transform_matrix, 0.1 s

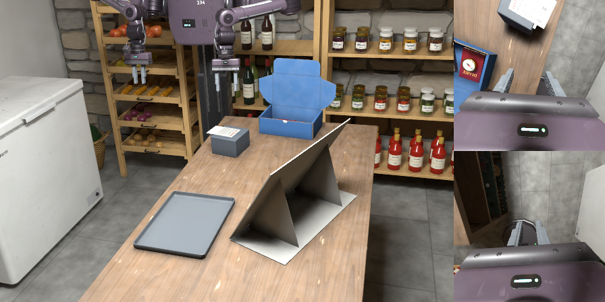R 461 -182 1051, 17 0 -99, -3 -100 0, 25. L 482 210 1032, 24 2 -97, 9 -100 0, 63. Base. Camera 2340 670 1694, -87 -22 -45, -22 97 -6
right matrix: 0.985 -0.026 0.168 0.461 -0.026 -1.000 0.000 -0.182 0.168 -0.004 -0.986 1.051; gripper: 0.025
left matrix: 0.967 0.090 0.238 0.482 0.087 -0.996 0.023 0.210 0.239 -0.002 -0.971 1.032; gripper: 0.063
base: 0.000 0.000 0.000

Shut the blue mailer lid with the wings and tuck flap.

right matrix: 0.985 -0.025 0.171 0.459 -0.025 -1.000 0.000 -0.180 0.171 -0.004 -0.985 1.053
left matrix: 0.967 0.090 0.240 0.480 0.088 -0.996 0.022 0.212 0.241 0.000 -0.971 1.034
base: -0.001 0.022 -0.013
